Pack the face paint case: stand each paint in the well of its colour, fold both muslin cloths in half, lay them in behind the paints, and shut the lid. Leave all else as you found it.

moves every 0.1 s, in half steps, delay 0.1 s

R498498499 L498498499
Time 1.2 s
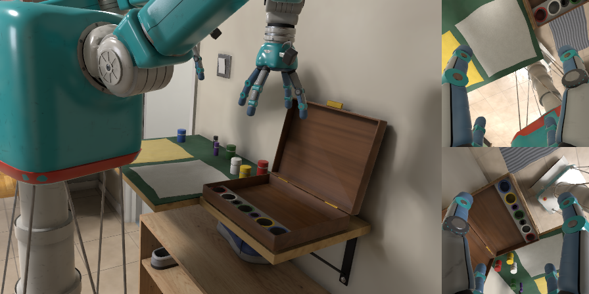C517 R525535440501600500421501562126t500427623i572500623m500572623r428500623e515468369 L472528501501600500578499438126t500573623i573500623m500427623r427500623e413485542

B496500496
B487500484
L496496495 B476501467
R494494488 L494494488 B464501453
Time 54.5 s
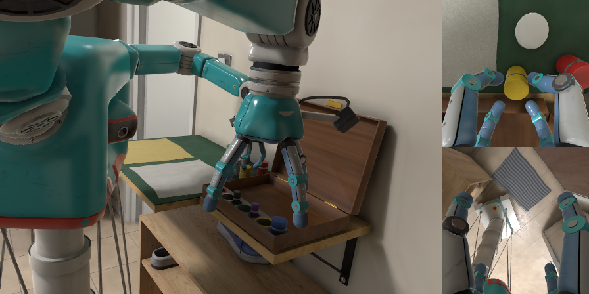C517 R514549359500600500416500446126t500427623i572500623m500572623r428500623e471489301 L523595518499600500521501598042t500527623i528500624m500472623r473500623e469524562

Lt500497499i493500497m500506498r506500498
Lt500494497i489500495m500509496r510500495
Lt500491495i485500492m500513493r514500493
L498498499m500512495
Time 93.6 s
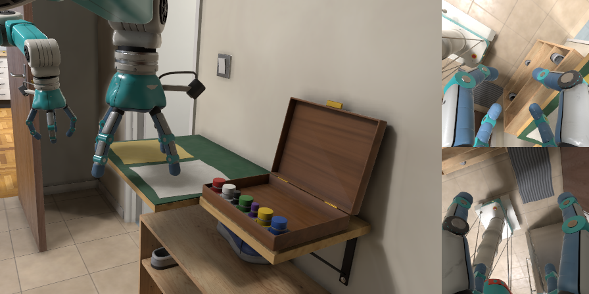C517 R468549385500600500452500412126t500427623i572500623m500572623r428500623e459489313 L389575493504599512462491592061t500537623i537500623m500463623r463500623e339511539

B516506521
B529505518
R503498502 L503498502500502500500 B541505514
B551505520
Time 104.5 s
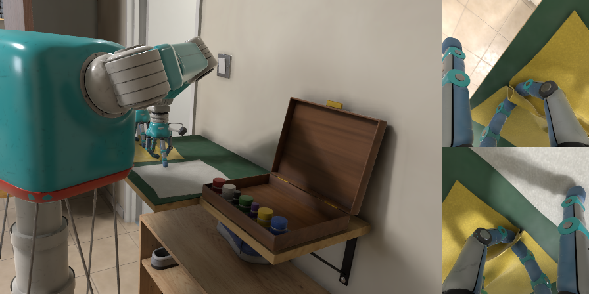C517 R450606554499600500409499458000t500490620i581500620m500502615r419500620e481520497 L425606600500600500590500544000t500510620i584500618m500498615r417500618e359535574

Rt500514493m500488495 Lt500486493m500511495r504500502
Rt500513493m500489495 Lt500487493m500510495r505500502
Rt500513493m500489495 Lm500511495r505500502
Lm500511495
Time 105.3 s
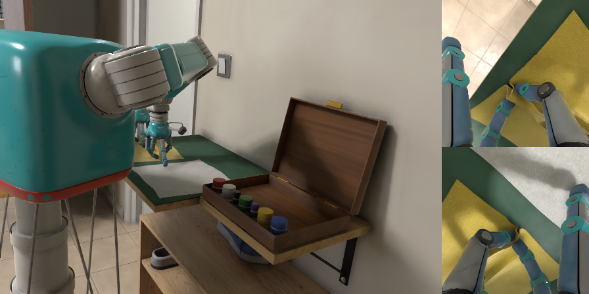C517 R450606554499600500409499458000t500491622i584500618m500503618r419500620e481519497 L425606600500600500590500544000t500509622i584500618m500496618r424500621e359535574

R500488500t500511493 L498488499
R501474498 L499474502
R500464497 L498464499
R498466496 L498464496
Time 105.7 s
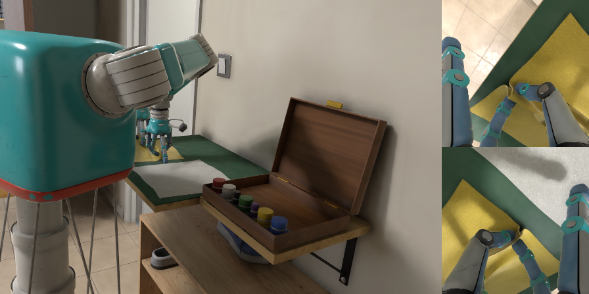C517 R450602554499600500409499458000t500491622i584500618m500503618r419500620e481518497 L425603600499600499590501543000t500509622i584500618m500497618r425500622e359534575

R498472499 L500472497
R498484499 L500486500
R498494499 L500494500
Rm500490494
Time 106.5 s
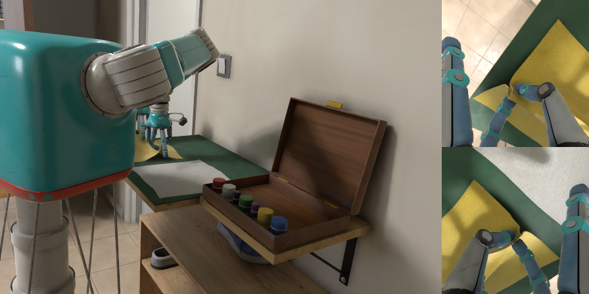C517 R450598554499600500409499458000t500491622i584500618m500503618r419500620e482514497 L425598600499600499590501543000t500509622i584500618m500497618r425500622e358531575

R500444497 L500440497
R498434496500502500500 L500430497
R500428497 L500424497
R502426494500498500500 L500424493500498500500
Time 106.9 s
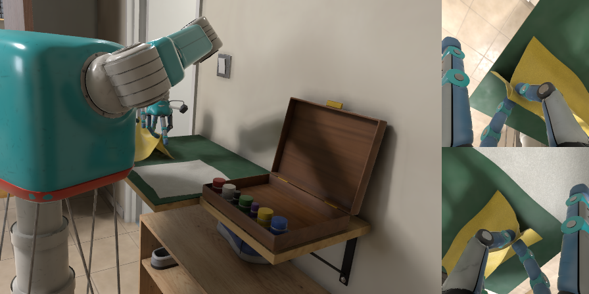C517 R450586554499600500409499459000t500491622i584500618m500503618r419500620e483507495 L424585600499600500590501543000t500509622i584500618m500497618r425500622e357525575

R508426486500494500500 L502424481500494500500
R517428478500492500500 L502424467500490500500
R528438463498486499500 L505434446500486500500
R537448450498480499500 L510446430500482500500
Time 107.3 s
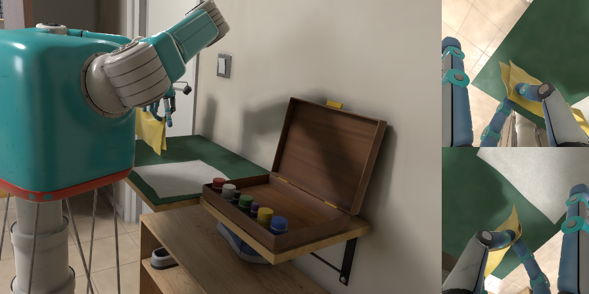C517 R453570550499600500411499454000t500491622i584500618m500503618r419500620e487497491 L425569594500600500588500548000t500509622i584500618m500497618r425500622e356517575

R545462439499476502500 L512462414500476500500
R550474433499474502500 L513474402500472500500
R550480430500474500500 L514482398499472502500
R549482431498472499500 L515484396500472500500
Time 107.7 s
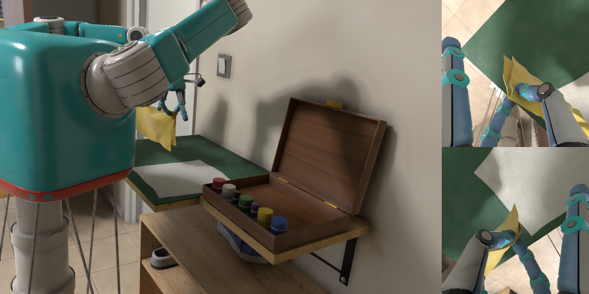C517 R463563537499600500421499439000t500491622i584500618m500503618r419500620e499489481 L428562575500600500577500563000t500509622i584500618m500497618r425500622e355512574

R549484434497472500500 L517484398500472500500
R547486437499474502500 L516484402500474500500
R534490451499480502500 L513488422500480500500e527478490
R522492467498486499500 L508492446498486499500e520486493
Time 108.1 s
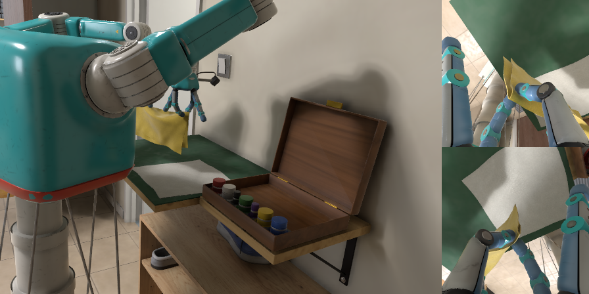C517 R473561523499600500435499424000t500491622i584500618m500503618r419500620e512486468 L431559554500600500564500577000t500509622i584500618m500497618r425500622e360508573

R509494484 L503494472498492499500
hold
hold
R500498497500500500500
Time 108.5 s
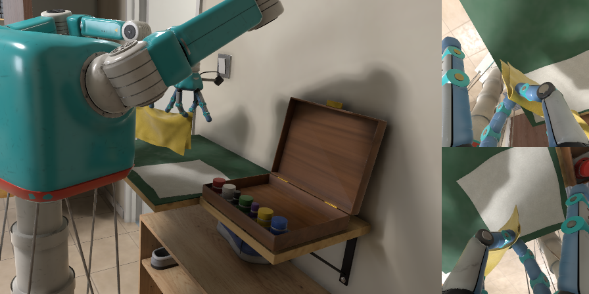C517 R475560520499600499438499421000t500491622i584500618m500503618r419500620e515485464 L432559549500600499560500580000t500509622i584500618m500497618r425500622e363506572

L498498499
hold
hold
hold
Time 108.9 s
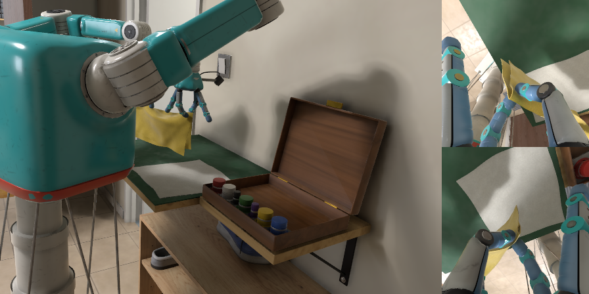C517 R475560520499600499438499421000t500491622i584500618m500503618r419500620e515485464 L432559549500600499560501580000t500509622i584500618m500497618r425500622e363506572

R498496499
hold
hold
hold
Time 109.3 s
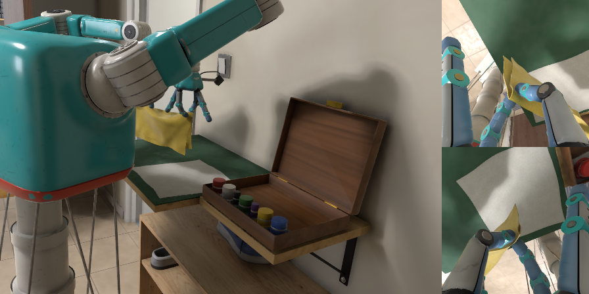C517 R475560520499600499438499421000t500491622i584500618m500503618r419500620e515485464 L432559549500600499560501580000t500509622i584500618m500497618r425500622e363506572

B500500494
B501500483
B502500470
R502498497 B502499459
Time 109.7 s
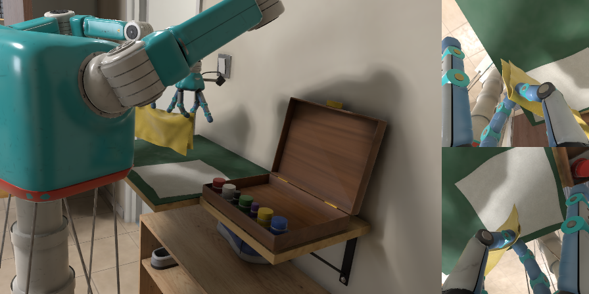C517 R477560518499600499436499423000t500491622i584500618m500503618r419500620e515485462 L435559549500600499562500578000t500509622i584500618m500497618r425500622e365506573

L501498498 B502497450
B503496442
B503494436
L501498498 B504492431
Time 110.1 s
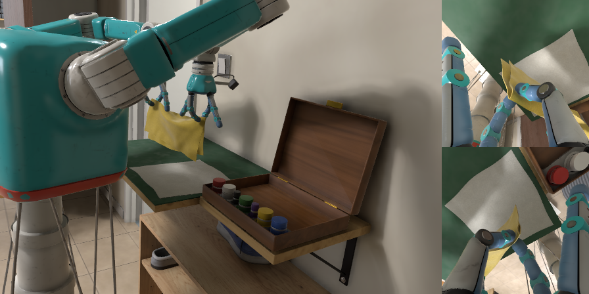C517 R487560507499600499424499435000t500491622i584500618m500503618r419500620e515485447 L449559544500600499574500567000t500509622i584500618m500497618r425500622e383506578

R500496497 B504489429
B504486433
B503484435
R497498500 B503481437
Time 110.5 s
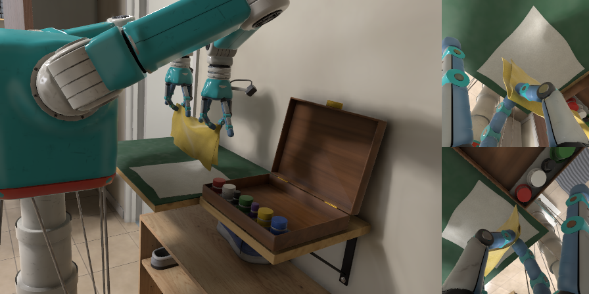C517 R497560488499600499411499454000t500491622i584500618m500503618r419500620e511485423 L470559533500600499588501548000t500509622i584500618m500497618r425500622e413506582

B502478440
B502475447
B502473452
B502471460
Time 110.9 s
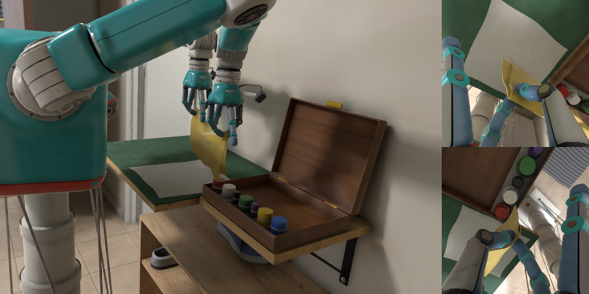C517 R502560472499600500404499472000t500491622i584500618m500503618r419500620e503485405 L484559521500600499595501530000t500509622i584500618m500497618r425500622e438506580

B502469468
B503468473
B504467481
hold
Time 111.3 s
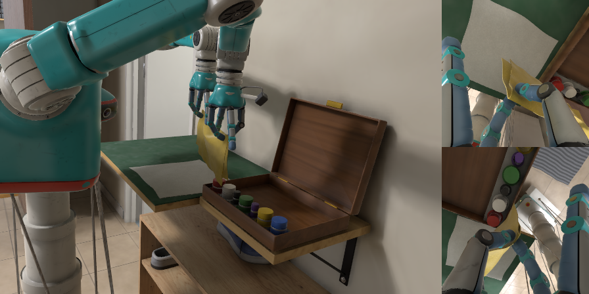C517 R503560465499600500402499479000t500491622i584500618m500503618r419500620e497485397 L488559515500600499597501523000t500509622i584500618m500497618r425500622e449506577

R499498502 L499498502
L496496502
hold
hold
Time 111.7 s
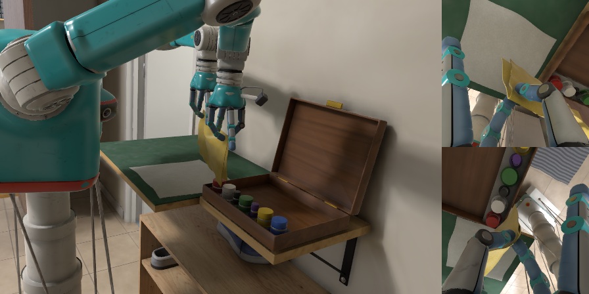C517 R503560465499600500402499480000t500491622i584500618m500503618r419500620e497485396 L488559515500600499597500522000t500509622i584500618m500497618r425500622e450506577

R500498500
hold
hold
B500500500
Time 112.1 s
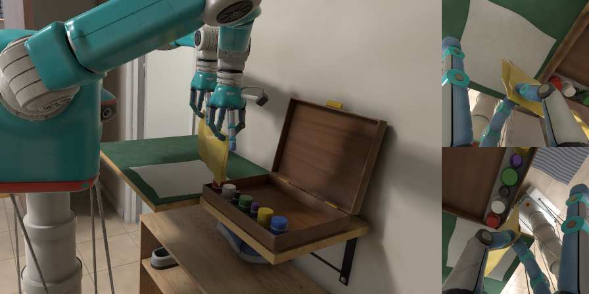C517 R503560465499600500402499480000t500491622i584500618m500503618r419500620e497485396 L488559515500600499597501522000t500509622i584500618m500497618r425500622e450506577

hold
hold
R499498504500498500500 L498496503500498500500
R501498508 L500500507
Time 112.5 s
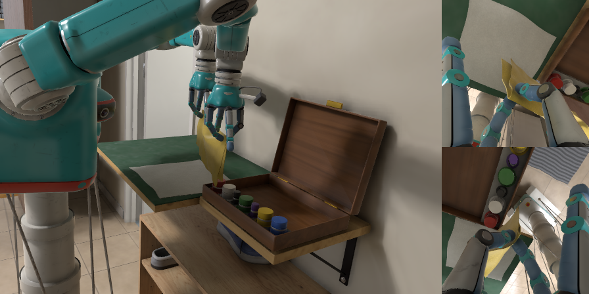C517 R502560464499600500402499480000t500491622i584500618m500503618r419500620e495485395 L488559514500600500598500522000t500509622i584500618m500497618r425500622e451506576

R496496502
R495496494 L495496496
L499496494500502500500
R501498498500502500500
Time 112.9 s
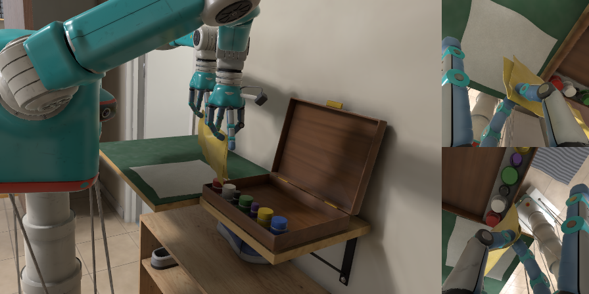C517 R502560465499600500402499479000t500491622i584500618m500503618r419500620e497485397 L488559515500600499597501523000t500509622i584500618m500497618r425500622e450506577

hold
R497496498
hold
hold
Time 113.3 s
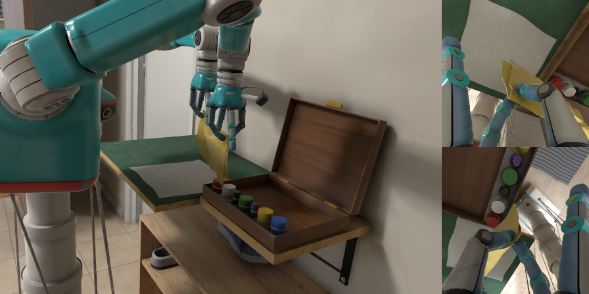C517 R503560465499600500402499480000t500491622i584500618m500503618r419500620e497485397 L488559515499600499597501522000t500509622i584500618m500497618r425500622e450506577

hold
hold
hold
hold
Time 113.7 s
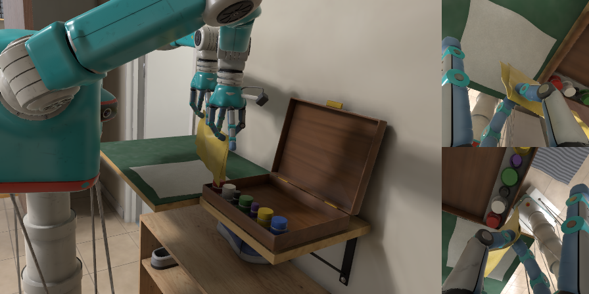C517 R503560465499600500402499480000t500491622i584500618m500503618r418500620e497485396 L488559515499600499597501522000t500509622i584500618m500497618r425500622e450506577

hold
hold
hold
hold
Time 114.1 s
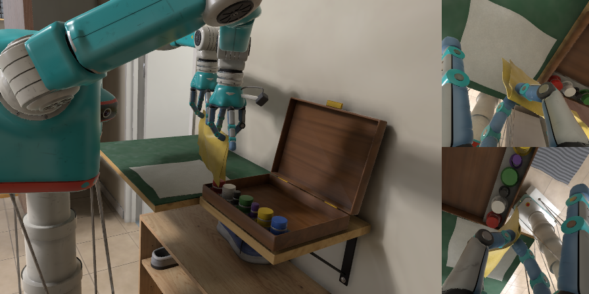C517 R503560465499600500402499480000t500491622i584500618m500503618r418500620e497485396 L488559515499600499597501522000t500509622i584500618m500497618r425500622e450506577

hold
hold
hold
hold
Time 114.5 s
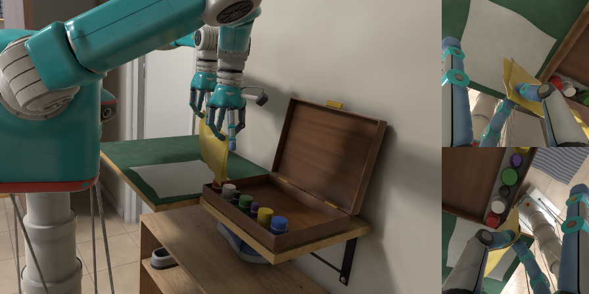C517 R503560465499600500402499480000t500491622i584500618m500503618r418500620e497485396 L488559515499600499597501522000t500509622i584500618m500497618r425500622e450506577

hold
hold
hold
hold
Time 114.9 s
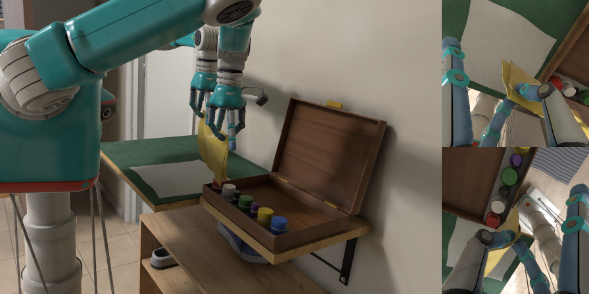C517 R503560465499600500402499480000t500491622i584500618m500503618r418500619e497485396 L488559515499600499597501522000t500509622i584500618m500497618r425500622e450506577

R513496490500496500500 L508498486500496500500
R532496477500492500500 L520498473501492498500
R556496462500488500500 L536498455501488498500
R573496449500486500500 L546498442500486500500
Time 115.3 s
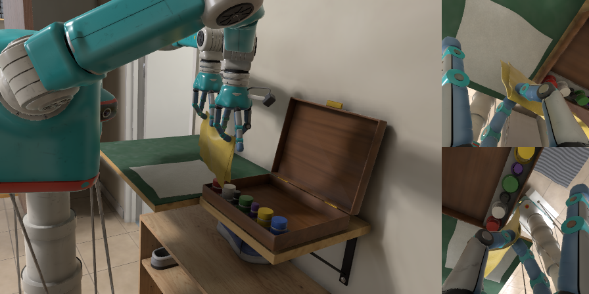C517 R508560461499600500403499476000t500491622i584500618m500503618r418500619e497486394 L492559511500600500596500526000t500509622i584500618m500497618r425500622e452506574

R581496445500484500500 L551498435500484500500
R583496445500482500500 L553498432501482498500
R585496443500480500500 L554498431501480498500
R583498445498482499500 L553498432498482499500
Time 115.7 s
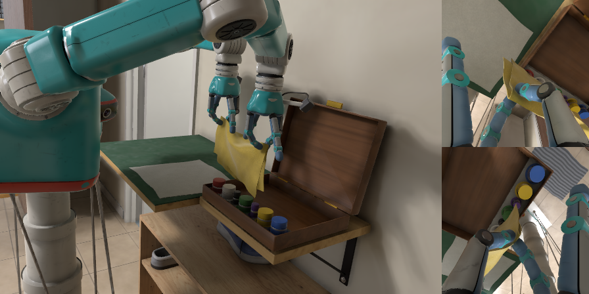C517 R526559450499600500407499464000t500491622i584500618m500503618r418500619e498491386 L503559497499600500592501539000t500509622i584500618m500497618r425500622e461507558

R573508452498484499500 L548508439498484499500
R562522461500486500500 L541522448501486498500
R538538476500490500500 L526538469501492498500
R514550491 L508550489
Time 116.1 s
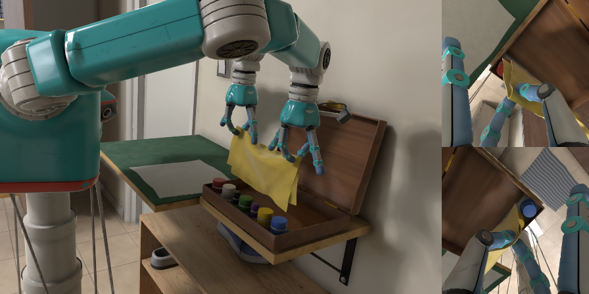C517 R541563440498600499412498453000t500491622i584500618m500503618r418500619e500497383 L513563484499600500587501549000t500509622i584500618m500497618r425500622e466509541

R502552501501500496500 L500552500500500497500
R499550504502500494500e504516501 L500550503502500494500
R502546501505500494500 L502548501503500492500
R505546504506500492500 L505548504504500491500
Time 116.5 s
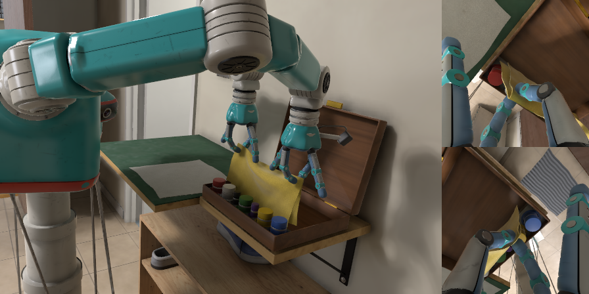C517 R543575440501600500412501452000t500491622i584500618m500503618r417500619e502502383 L515575484502600501587498549000t500509622i584500618m500497618r425500622e467515539

R516544512507500488500 L516542512508500489500
R526540519509498484500 L524540518510500487500
R532538521509500484500 L530538523509500484500
R535538524510500483500 L534538525510500483500
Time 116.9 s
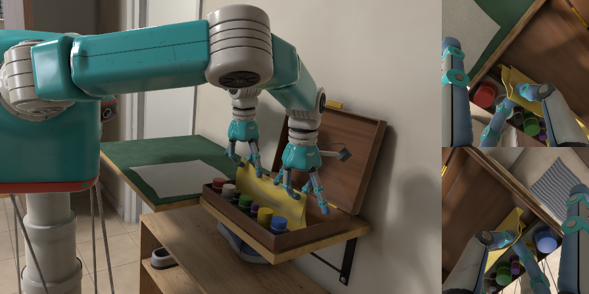C517 R548585443510599506413512453000t500491622i584500618m500503618r417500619e504507384 L519585487510599506586488549000t500509622i584500618m500497618r425500622e467520538

R535538524512500484500 L535538524510500483500
R535538524512500484500 L534538521510500483500
R535536524510500483500 L535536524510500483500
R533536522509500484500 L534536525511500486500
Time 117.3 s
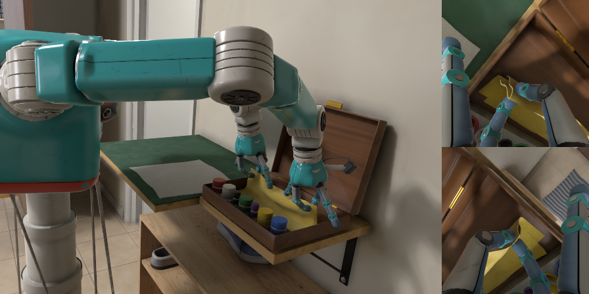C517 R556594449522597514415526455000t500491622i584500618m500503618r417500619e505513387 L528594493523596514584473547000t500509622i584500618m500497618r425500622e468524537

R530532520508500486500 L527532520510500487500
R524524515508498489500 L522524514507500488500
R511512508 L514510508
hold
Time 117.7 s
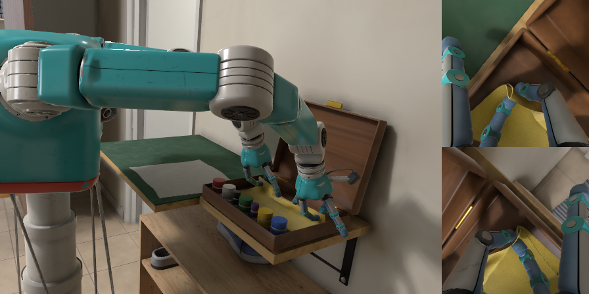C517 R563601453530593520418536456000t500491622i584500618m500503618r417500619e506520391 L534600497531593520581463546000t500509622i584500618m500497618r425500622e468528535

hold
R498496499
hold
R500496500t500506496i503500498m500496498r496500497 L499498502t500494496i503500498m500503498r495500498
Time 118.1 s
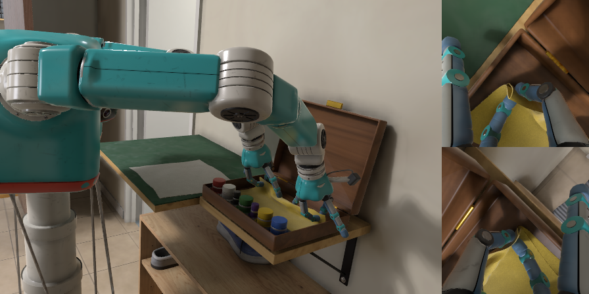C517 R563601453530593520418536456000t500491622i584500618m500503618r417500619e506520391 L534601497531593520581463546000t500509622i584500618m500497618r425500622e468529534

R502496501t500497499i507500495m500508503r494500496 L500498503t500504499i507500495m500492503r489500494
R505496504t500490501i511500491m500517505r489500492 L505496504t500511501m500483505r484500491
R508496506t500489501m500519505 L506494505t500512501i510500492m500482505r488500493
R510494507m500514503r494500495 L510494507i507500494r490500493
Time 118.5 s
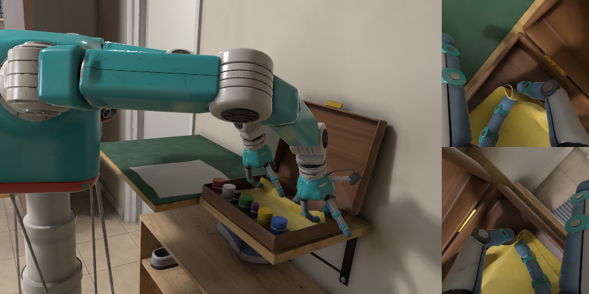C517 R564601454530593520418536456013t500485622i591500613m500511621r411500615e507521392 L535600498531593520581463546014t500515622i590500614m500488621r413500616e468529534

R511494508i505500496m500506501r496500497 L513494510t500503500i503500497m500494501r493500494
R511492508r496500496 L511492508i502500498
R510486507i502500498 L508488506
R505474504i503500498 L505474504
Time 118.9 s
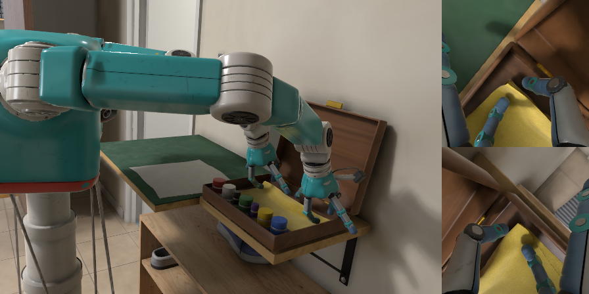C517 R567600455530593520418536456028t500479623i594500610m500521623r406500610e507522394 L538600499531593519581463546028t500521623i595500610m500479623r405500609e468529534

R496458499 L497460498499500502500
R483438490499502502500 L483442490499500504500
R470422480496502505500e490438470 L468428483499500504500
R453422480495500506500 L450426483496500505500
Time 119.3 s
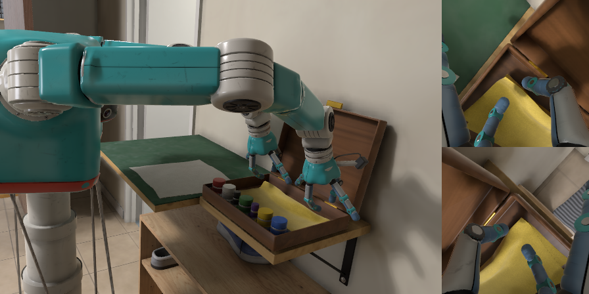C517 R565590454529594519417535456028t500479623i596500609m500521623r404500608e506517392 L536590498530594519582465546028t500521623i596500609m500479623r404500608e468525535

R440430487495500506500 L437436491495502506500
R427452511494502508500 L426460512496502509500
R422470531496502509500 L421482536494502511500
R419484545494502511500 L417496551494502511500
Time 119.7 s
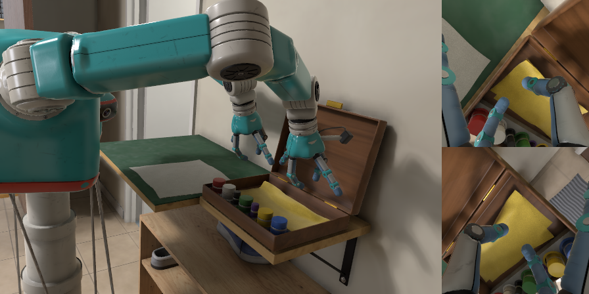C517 R551577454524596515415529456028t500479623i596500608m500521623r404500608e503504387 L522579499525595516584470546028t500521623i596500609m500479623r404500608e466514545

R420490550494502511500 L418500553494502511500
R420490550493502510500 L419500552493502512500
R419490549493502510500 L419502552493502512500
R420490550494502511500 L418504553493502512500
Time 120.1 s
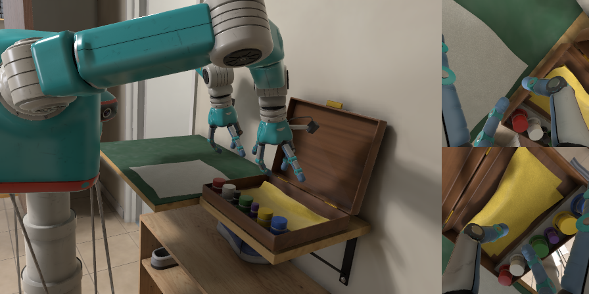C517 R533576465517598510413520455028t500479623i596500608m500521623r404500608e503500393 L504580510518598511587479545028t500521623i596500609m500479623r404500608e460511563

R421492549494502511500 L418502553493502512500
R421490549494500511500e493486552 L419502552494502511500e450492567
R419492549494500511500e491486556 L419502552494502511500e446490562
R419492549494502511500 L419502552494500511500
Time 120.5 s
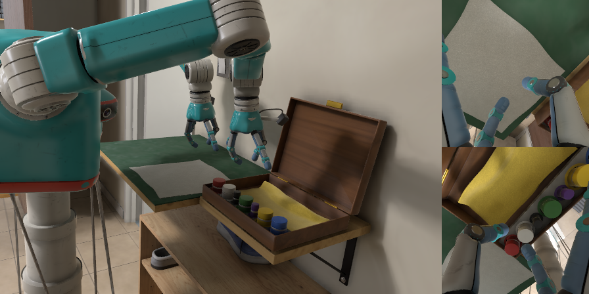C517 R516574475509599506411511455028t500479623i596500608m500521623r404500608e502497404 L487581522510599506589488545028t500521623i596500609m500479623r404500608e450510579

R421496549496502509500 L421504553494500511500
R426508549495502506500 L423516553496502509500
R429524549495502506500 L429532552496502509500
R442544544497500508500 L441550546497502508500
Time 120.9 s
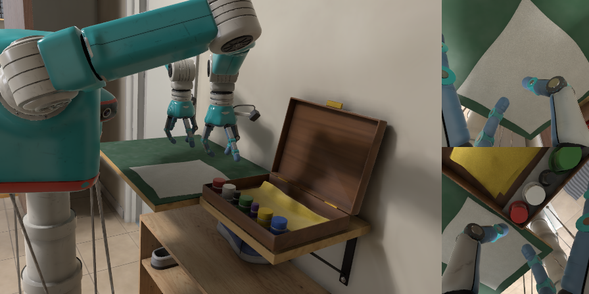C517 R499576486503600501410504456028t500479623i596500608m500521623r404500608e500496416 L470584534503600502590496544028t500521623i596500609m500479623r404500608e436510592

R457558538498500506500 L456562539498502506500
R474554525 L472556527
R485536516499500502500 L484540518499500502500
R492518507 L492518507
